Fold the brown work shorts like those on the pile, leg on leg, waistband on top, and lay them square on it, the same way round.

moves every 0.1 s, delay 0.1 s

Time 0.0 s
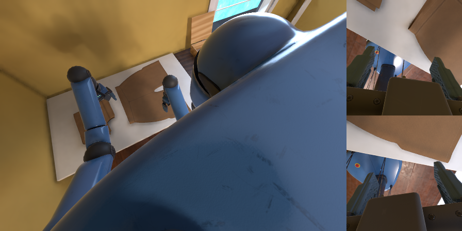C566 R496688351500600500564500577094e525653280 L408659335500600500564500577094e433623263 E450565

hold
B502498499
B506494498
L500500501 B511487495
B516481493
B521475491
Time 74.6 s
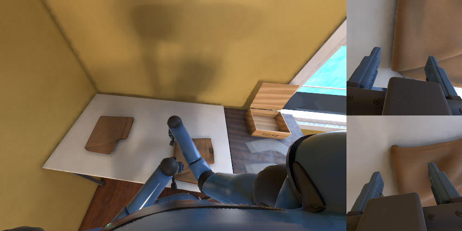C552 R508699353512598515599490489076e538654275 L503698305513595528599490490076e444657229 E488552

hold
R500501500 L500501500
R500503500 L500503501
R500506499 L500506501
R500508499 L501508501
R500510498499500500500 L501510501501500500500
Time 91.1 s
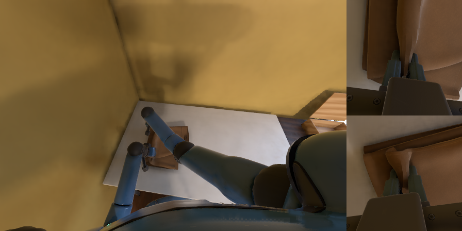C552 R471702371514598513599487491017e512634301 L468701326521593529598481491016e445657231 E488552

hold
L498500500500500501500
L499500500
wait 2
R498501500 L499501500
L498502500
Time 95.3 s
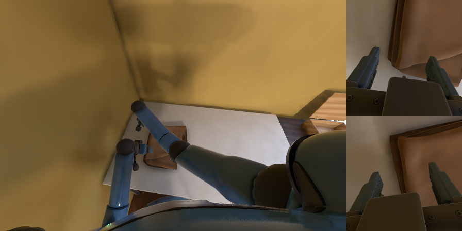C552 R460685369511598516599490491079e507632300 L457685324513593534599490491079e444657230 E488552

hold
R511497499501500500500 L500497499
R523494497502500500504 L499494498500500500504
R530493495502500501500 L499493497501500500500
R532493494502500501503 L498492497
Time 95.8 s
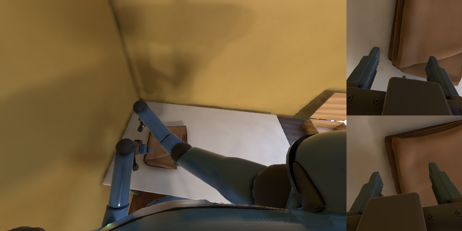C552 R467684368511598518599490491079e513638296 L457683324513593534599490491079e445657229 E488552

R534493492502500500500 L497491496501500501500
R536493492502500500500 L497491496501500501500
R537493491503500501500 L497491495501500500500
R539493490503500501500 L496490494501500500500
R541493488502500500500 L496490493502500500500
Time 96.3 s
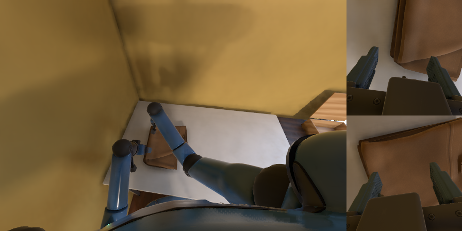C552 R486680364509597523599493491082e527648287 L455678322512593536599490491083e445657228 E488552

R542493486502500500504 L496490493502500501503
R542493485503500500500 L496490493
R543493485503500500505 L495490493501499500505
R544494483503500501500 L495491492502499500500
R543495482503500501506 L495492491502500500506
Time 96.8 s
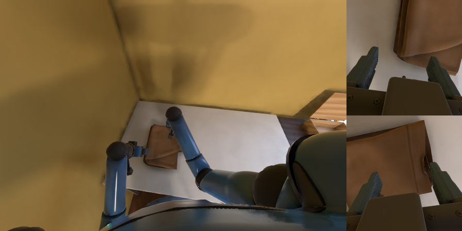C552 R507676357508596527599495491082e537653277 L453673318511592538599491491083e444657225 E488552

R543495480503500500500 L495492490
R543495479503500500500 L495492490501500501500
R542495479503500500500 L496493491502500501500
R541496479502500500503 L496494490502500500503
R539497478502500501500 L495494490
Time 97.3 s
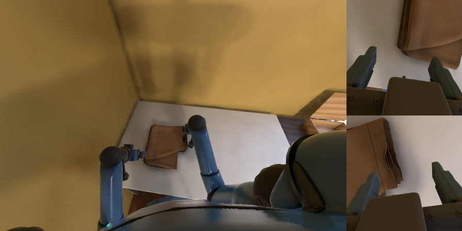C552 R531673346506594533600497491088e548657260 L450669313511590541599492491089e445657220 E488552

R538497478503500501500 L495495490501500501500
R536498478503500500500 L496496491501500501500
R534498478502501500500 L496496491501500500500
R532498479502501500500 L496497492501499500500
R530499480502500500503 L497498492501499500503
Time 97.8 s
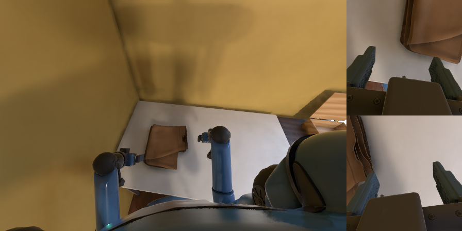C552 R552672334504593537600500491091e550657242 L448666308511590543599493491092e445656215 E488552

R527499481502500500500 L497498494501500500500
R523499483502500500500 L497499495
R514500490
hold
hold
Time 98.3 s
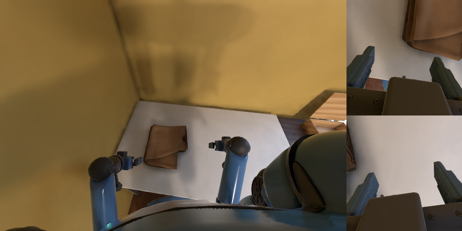C552 R565671325503591541600501492094e544655233 L446666305510589545599493491094e446655211 E488552

hold
hold
hold
hold
hold
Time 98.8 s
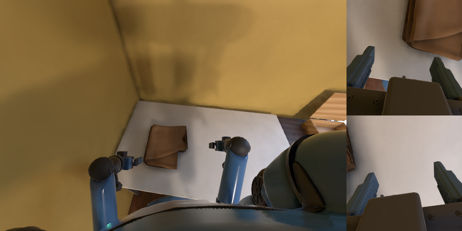C552 R565671324503591541600500491094e544655232 L446666305510589544599493491094e446655211 E488552

hold
hold
hold
hold
hold
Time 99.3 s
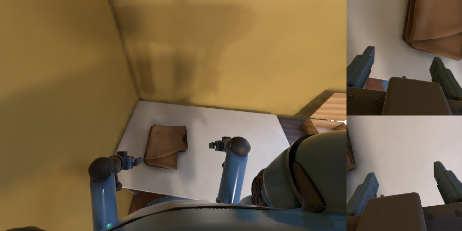C552 R565671324503591541600500491094e544655232 L446666305510589544599493491094e446655211 E488552

hold
hold
hold
hold
hold
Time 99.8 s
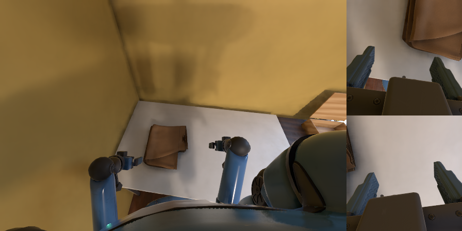C552 R565671325503591541600500491094e544655232 L446666305510589545599493491094e446655211 E488552

done
